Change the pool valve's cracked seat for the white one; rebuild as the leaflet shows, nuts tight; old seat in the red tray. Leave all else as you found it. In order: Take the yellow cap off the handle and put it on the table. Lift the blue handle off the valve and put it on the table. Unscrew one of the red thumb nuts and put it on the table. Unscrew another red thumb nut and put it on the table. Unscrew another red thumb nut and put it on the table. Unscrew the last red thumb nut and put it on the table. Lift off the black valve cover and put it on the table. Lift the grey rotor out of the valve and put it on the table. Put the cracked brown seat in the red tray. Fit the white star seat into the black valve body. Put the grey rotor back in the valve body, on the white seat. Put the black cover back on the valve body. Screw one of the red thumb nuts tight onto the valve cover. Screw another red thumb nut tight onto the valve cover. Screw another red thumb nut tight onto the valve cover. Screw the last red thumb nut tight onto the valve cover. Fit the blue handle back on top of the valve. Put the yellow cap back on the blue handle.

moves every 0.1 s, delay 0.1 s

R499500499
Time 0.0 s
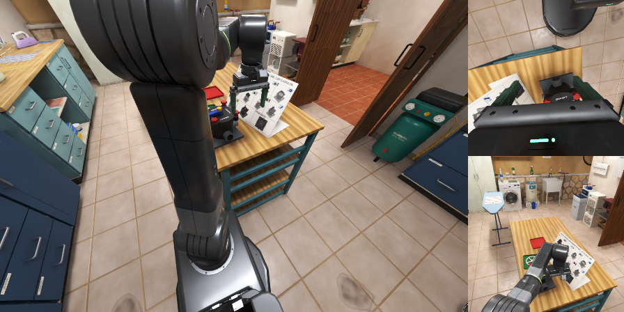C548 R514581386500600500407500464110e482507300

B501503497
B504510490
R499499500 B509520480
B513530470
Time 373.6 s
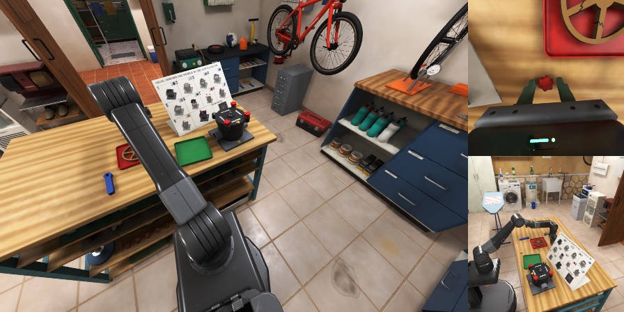C548 R377643427500600500418500443044e421553352

hold
R501499500500500500460
R501499500500500500460
R501499500500500500460
hold
R501499499500500500470
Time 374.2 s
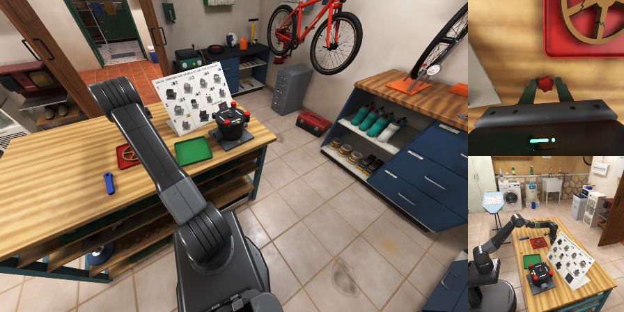C548 R377643427500600500418500443030e421553352

hold
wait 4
R502485498501496500500
R505469496501490500500
R514459489500482500500
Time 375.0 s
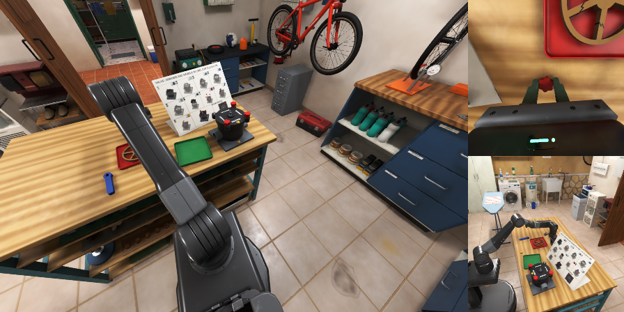C548 R377639427500600501421501439030e423550350

R523459483499475500500
R531461480500472500500
R537466478500472500500
R540471479499472500500
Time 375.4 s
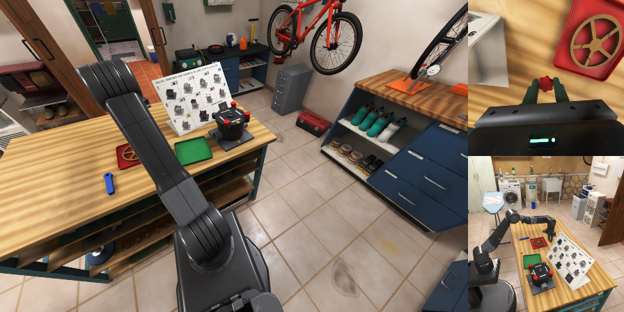C548 R388622420500600501449501414030e433534340

R543474481499472499500
R546476483500473499500
R547477485500473500500
R549480489500472500500
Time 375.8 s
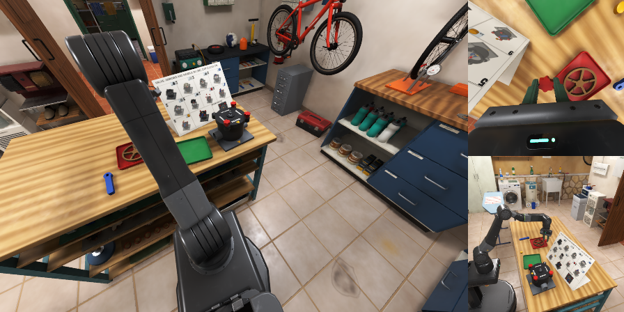C548 R406611412500600501488501401030e447522331

R550482492500472499500
R551484495500472499500
R551485499500472499500
R552487503500472500500
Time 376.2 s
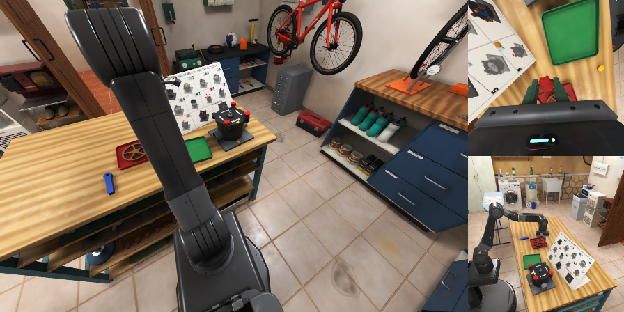C548 R428604409500600500530501405030e458516325

R552488506500472500500
R552490510500472499500
R551492513500472499500
R549495517500472499500
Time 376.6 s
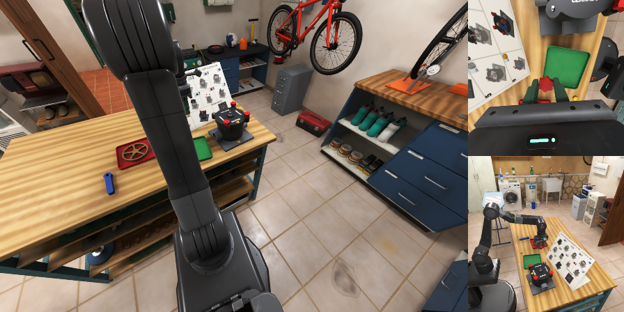C548 R453599413500600500571500429030e466515325

R548498521500472499500
R545503524500472500500
R540508524501474500500
R525513516501482500500
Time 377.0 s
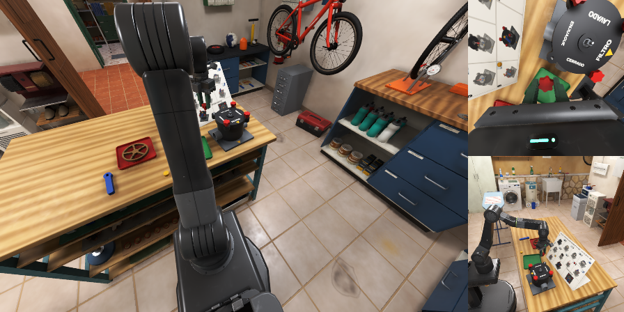C548 R471600422499600500591500459030e471518334

R510515506500491499500
R502510500
R500503499501499500500
hold
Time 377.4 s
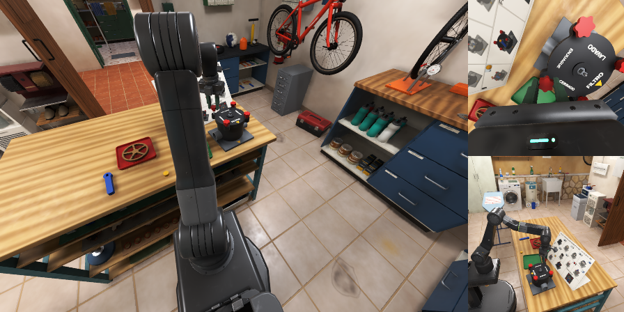C548 R476605425500600500596500471030e472520336

hold
hold
hold
R498500499
R498500498
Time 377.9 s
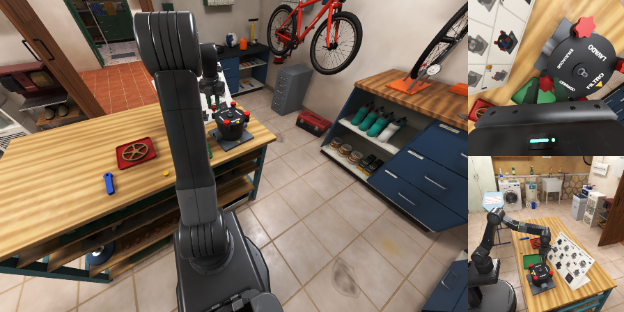C548 R475605425500600500596500471030e472520336

hold
hold
hold
R500500500
R500502500
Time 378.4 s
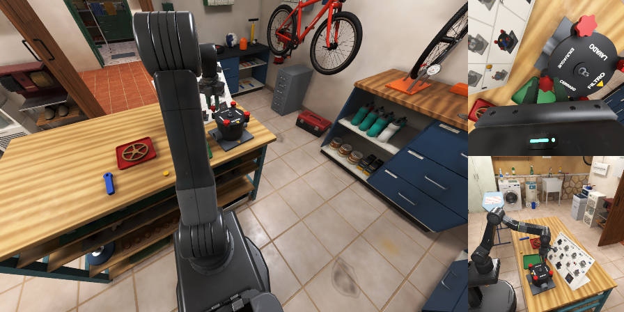C548 R475605425500600500596500471030e472520336

R500503499
R500504499
R500505499
R500506499
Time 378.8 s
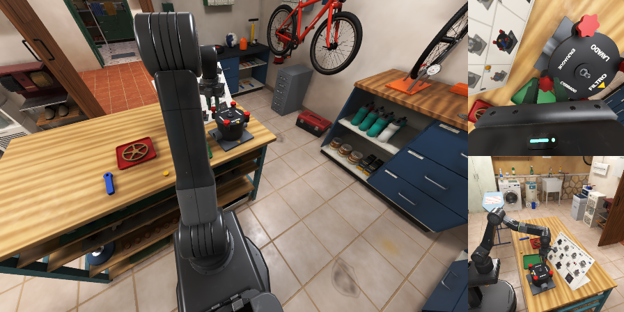C548 R475607425500600500596500471030e472520337

hold
R500501499
R500500499
hold
R500500499500504500500
R500500499500525500500
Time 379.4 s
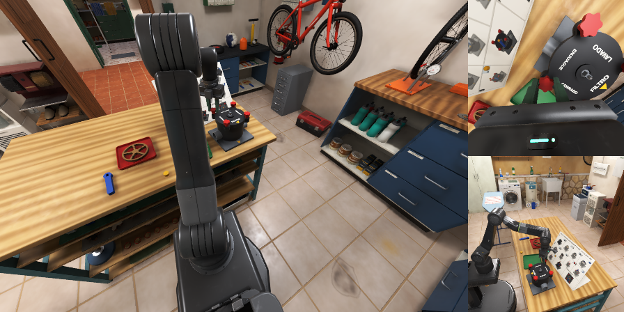C548 R475608426500600500596500471030e472520338

R500500499500547500500
R500500499500557500500
R500500499500558500500
R500500499500559500500
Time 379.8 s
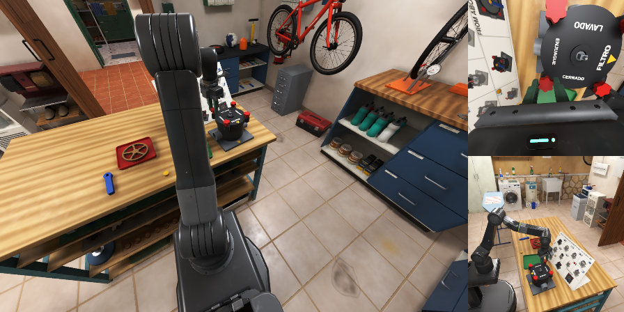C548 R475608426500600500555500417030e472520338

R500500499500559500500
R500500499500559500500
R500500499500559500500
R500500499500558500500
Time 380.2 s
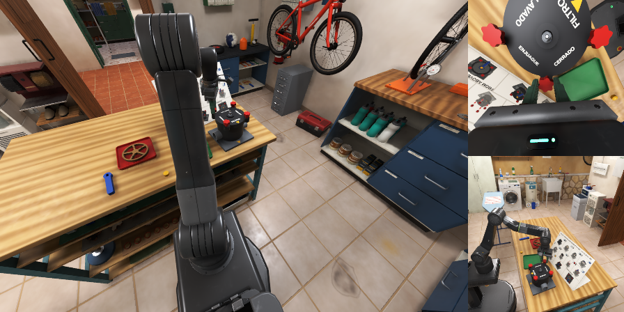C548 R475608425500600500470500405030e471520338

R500500499500558500500
R500500499501559500500
R500500500501559500500
R500500500500559500500
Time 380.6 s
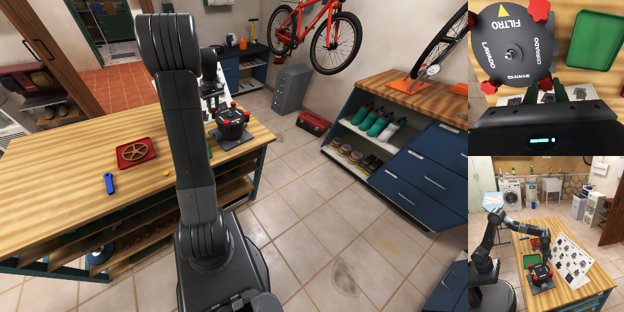C548 R475608425500600500404500473030e471520338

R500500500501559500500
R500500500501559500500
R500500500501559500500
R500501500501559500500
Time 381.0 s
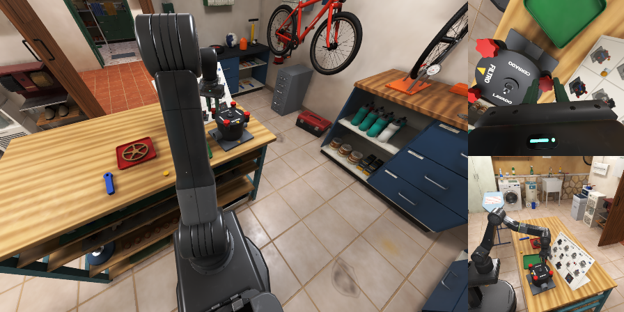C548 R475608425500600500413500548030e471520338

R500501500501559500500
R500501500501559500500
R500501499501558500500
R500501499501558500500
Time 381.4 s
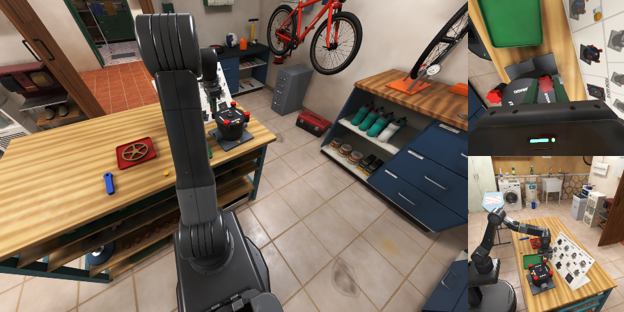C548 R475608426500600500493500600030e472520338

R500501499500559500500
R501501499500559500500
R501501499500555500512
R500501499500534500500
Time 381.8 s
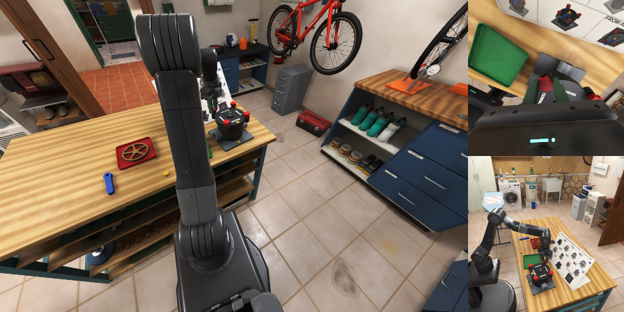C548 R475609426500600500564500576030e472520338

R500501499500512500500
hold
hold
hold
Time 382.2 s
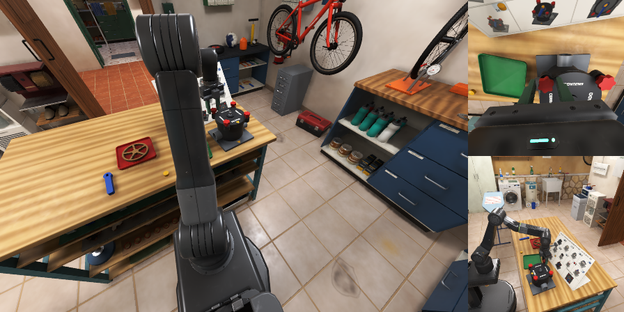C548 R475609426500600500579500562042e472520338

hold
R500499499501476500500
R500499499501452500500
R500499499500443499500
R500499499500442499500
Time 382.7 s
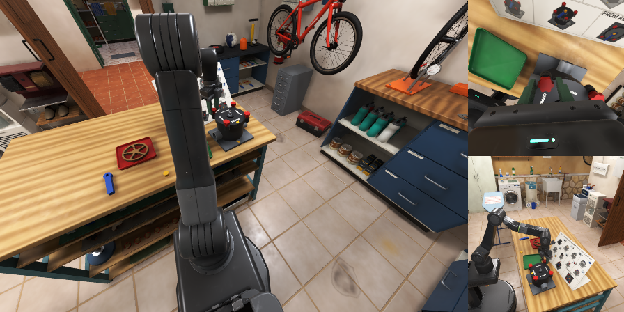C548 R475609426500600500533500594042e471520338

R500499499500442500500
R500499498500442500500
R500499499500442500500
R500499499500442500500
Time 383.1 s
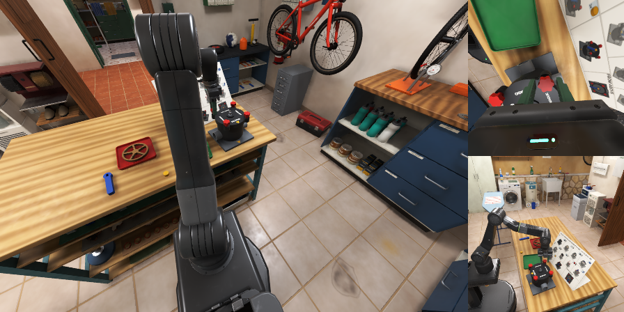C548 R475609426500600500448500586042e472520338

R500499499500443500500
R500499499500443500500
R500499499500442500500
R500499499500442499500
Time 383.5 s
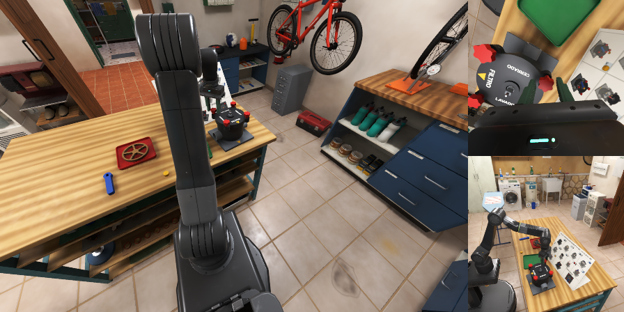C548 R475609426500600500401500516042e472520338

R500499499500442499500
R499499499500442500500
R500499499500442500500
R500499499500443500500
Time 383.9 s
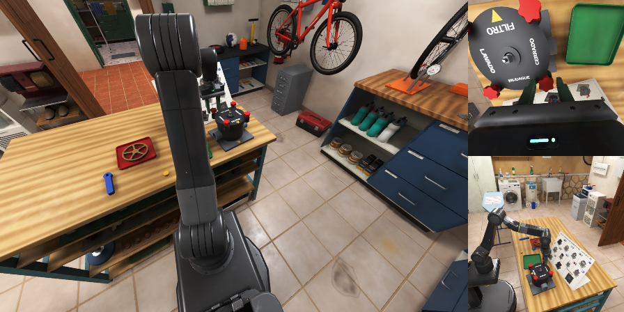C548 R475609426500600500432500426042e472520338

R500499498500443500500
R500500499500442500500
R500499499500442500500
R500499499500442500500
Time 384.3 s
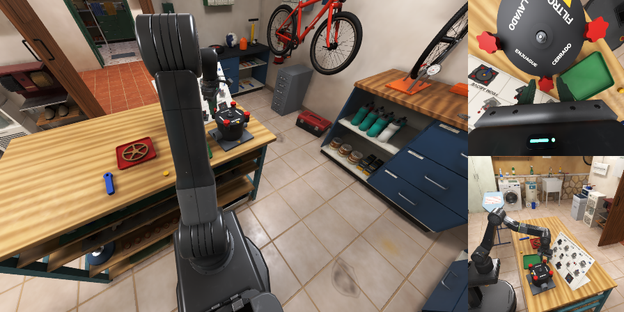C548 R475609426500600500502500400042e472520338

R500499499501442500500
R500499499501443500500
R500499499500443500500
R499499499500446500460
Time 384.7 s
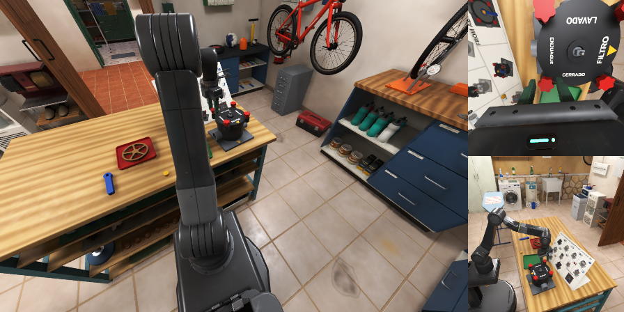C548 R475609426500600500578500437042e472520338

R500499499500466500460
R500499498500488500460
hold
R500499499501500500467
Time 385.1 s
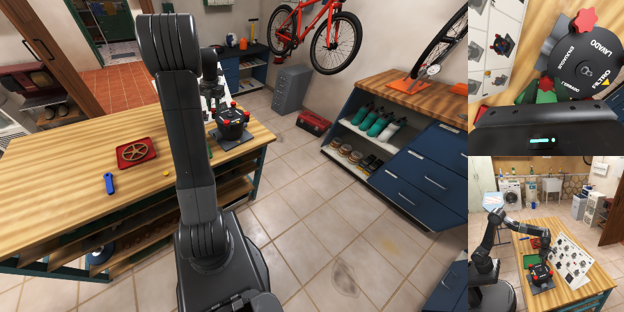C548 R475609425500600500593500463030e472520338

hold
hold
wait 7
R501499499500525500500
R501499499500549500500
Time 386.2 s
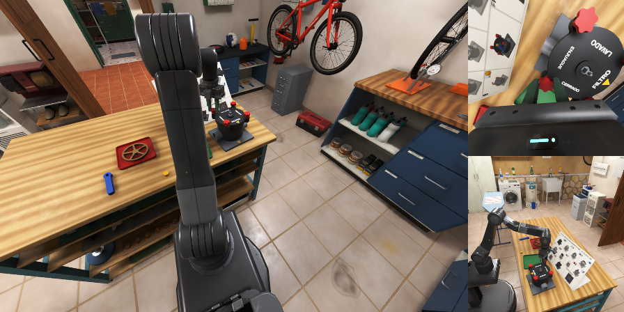C548 R475609425500600500587500450030e472520337

R501499499500557500500
R501499499500557500500
R501499499500558500500
R500499499500558500500
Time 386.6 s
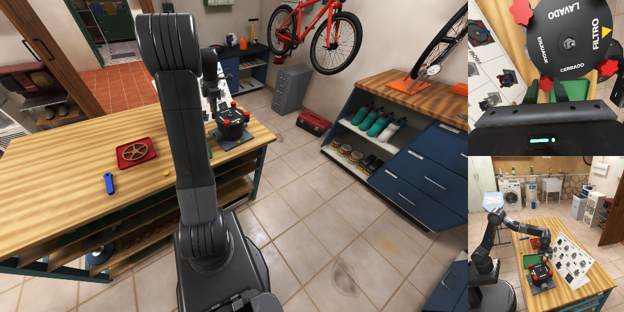C548 R475609425500600500518500402030e472520337

R500499499500558500500
R500499499500558500500
R501499499500558500500
R501499499500558500500
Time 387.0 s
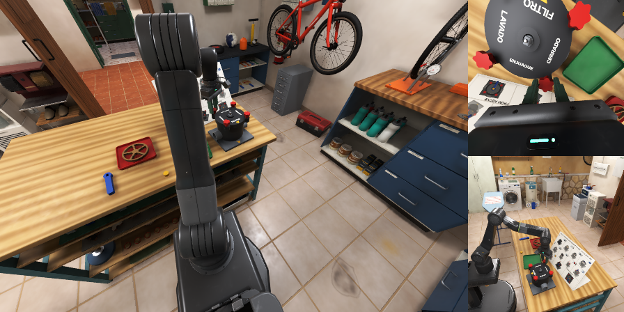C548 R475609425500600500436500423030e472520337

R501499499500558500500
R501499499500557500500
R501499499500557500500
R501499499500558500500
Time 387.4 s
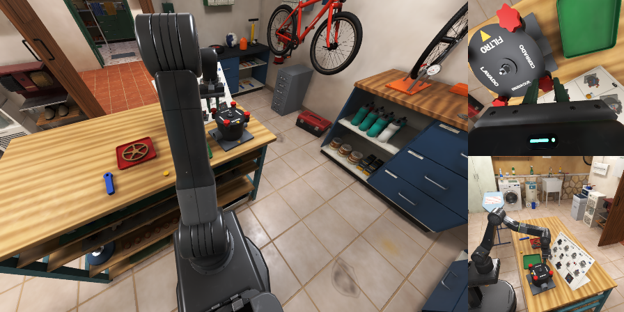C548 R475609425500600500400500510030e472520337

R501499499500558500500
R501499499500558500500
R501499499500558500500
R501499499500558500500
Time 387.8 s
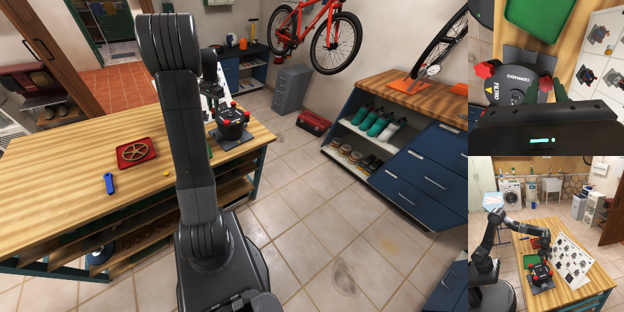C548 R475609425500600500435500576030e472520337

R501499499500558500500
R501499499500558500500
R501500499500558500500
R501500499500558500500
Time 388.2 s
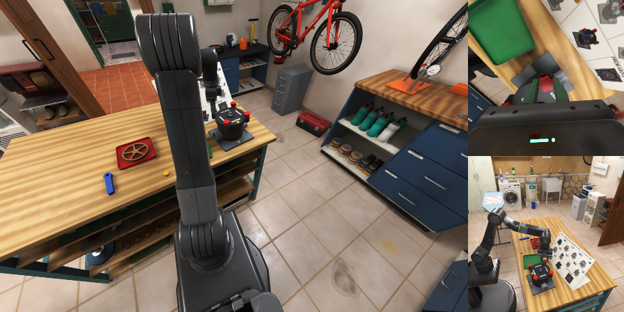C548 R475609425500600500517500599030e472520338

R501500499500558500500
R501500499500554500512
R501500499500533500500
R501499499500512500500
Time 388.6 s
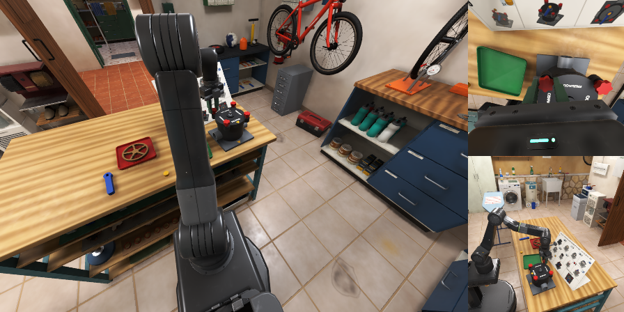C548 R475609425500600500577500563030e472520338

hold
hold
hold
hold
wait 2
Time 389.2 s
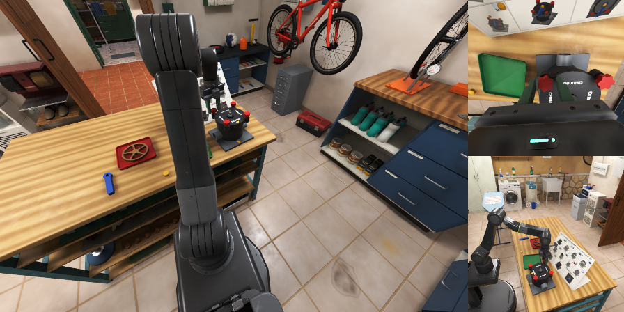C548 R475609426500600500579500562042e472520338

hold
R499500499
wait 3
R500499499500476500500
R500499499500451500500
R500499499501443500500
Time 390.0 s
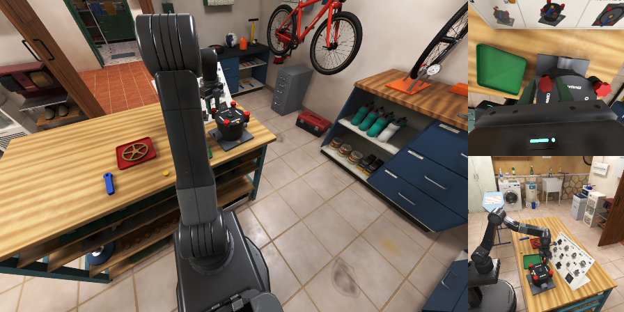C548 R475609426500600500542500591042e472520338

R500499499501443500500
R500499498500442500500
R500500498500442499500
R500500499500442500500
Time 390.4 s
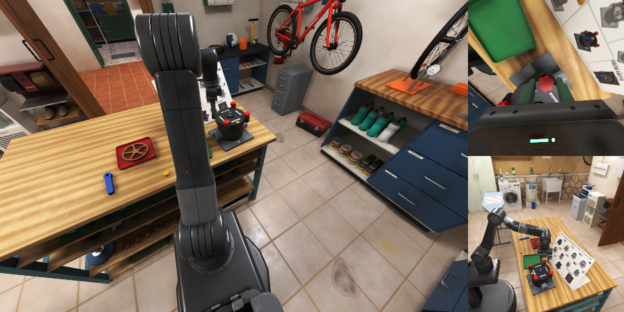C548 R475609425500600500468500595042e472520337

R500499499500442500500
R500499499500442500500
R500499499500442500500
R500499499500443500500
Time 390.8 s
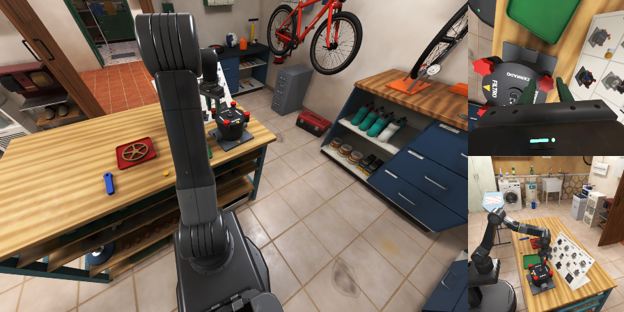C548 R475609425500600500407500536042e472520338

R500499499500443499500
R500499499500442499500
R499499499500442500500
R500499499500442500500
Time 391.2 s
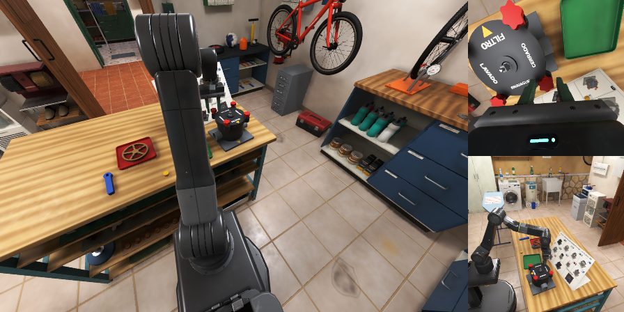C548 R475609426500600500412500452042e472520338

R500499499500442500500
R500500499500443500500
R500500499500443500500
R500499499500442500500
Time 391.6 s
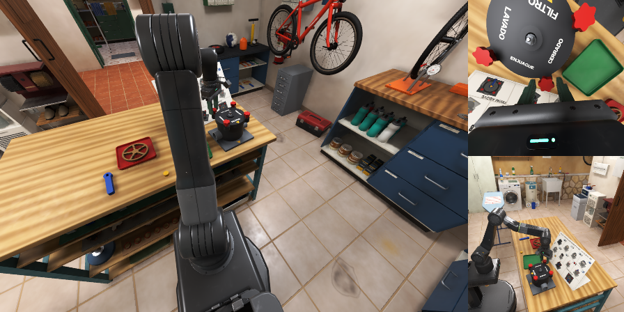C548 R475609426500600500480500402042e472520338

R500499499500442500500
R500499499501442500500
R500499499501442500500
R500499498500443500500
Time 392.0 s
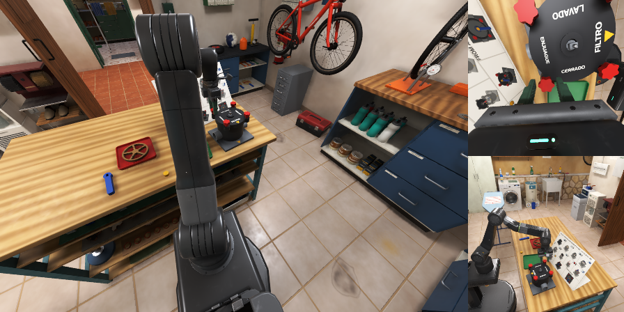C548 R475609426500600500563500422042e472520338

R500499498500447500460
R500499499500466500460
R500499499500488500460
hold
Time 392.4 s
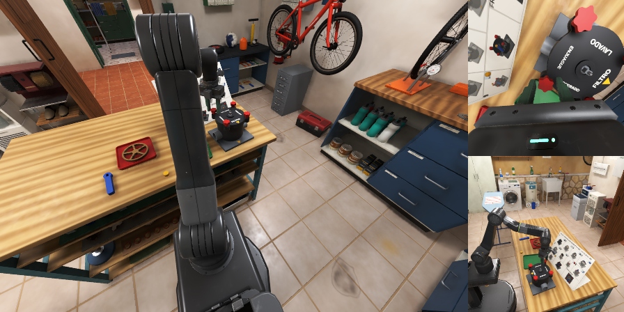C548 R475609425500600500593500463042e472520338

hold
R500500499500500500490
R500500499501500500490
R500500499501500500490
R500500499500500500500
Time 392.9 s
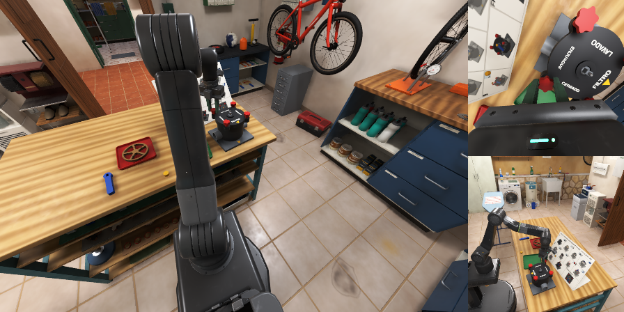C548 R475609426500600500593500463030e472520338

hold
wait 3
R500500499500524500500
R500500499500549500500
R500500499500557500500
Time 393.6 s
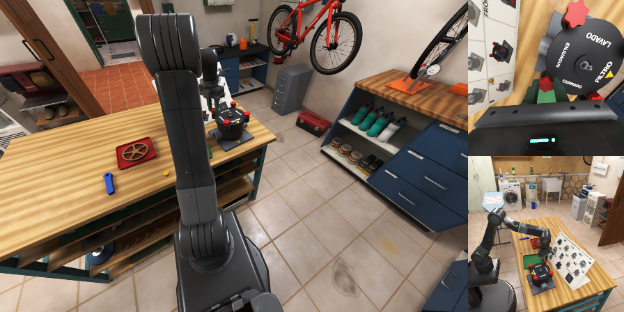C548 R475609426500600500566500425030e472520338

R500500499500558500500
R500500499500558500500
R500500499500558500500
R500500499500558500500
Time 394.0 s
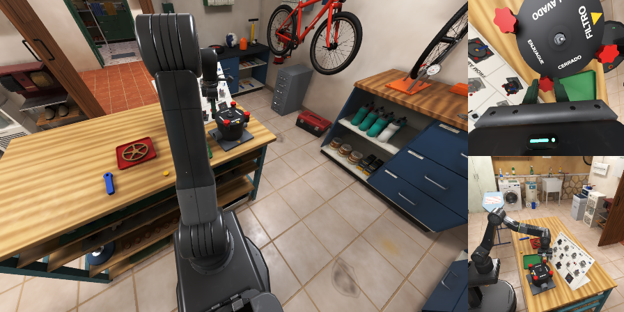C548 R475609426500600500496500400030e472520338

R500500499500558500500
R500500499500557500500
R500500499500557500500
R500500499500558500500
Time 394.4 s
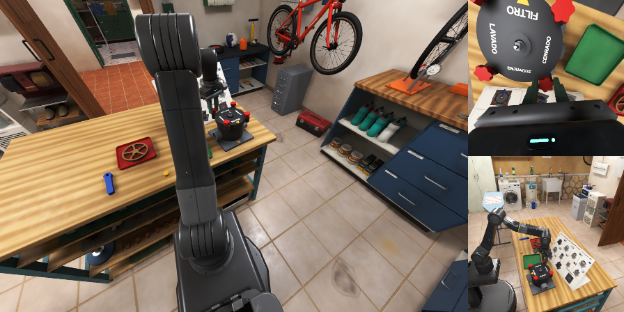C548 R475609425500600500421500438030e472520338

R500500499500558500500
R500500499500558500500
R500500499500558500500
R500500499500558500500
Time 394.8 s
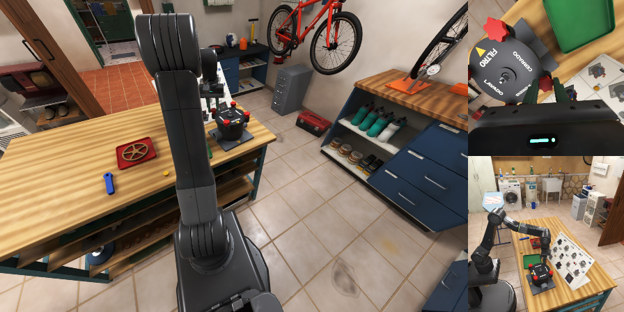C548 R475609425500600500402500521030e472520338

R500500499500558500500
R500500499500558500500
R500500499501558500500
R500500499501557500500
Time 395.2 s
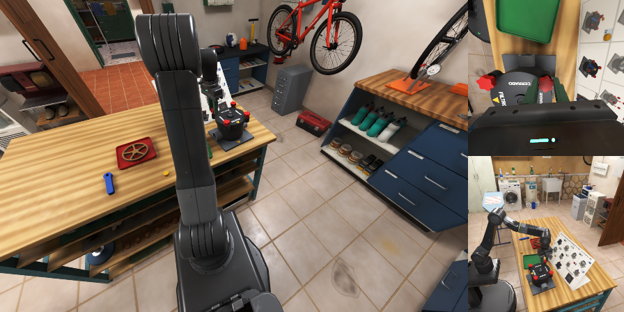C548 R475609425500600500453500588030e472520338

R500500499500557500500
R500500499500558500500
R500500499501558500500
R500500499500558500500
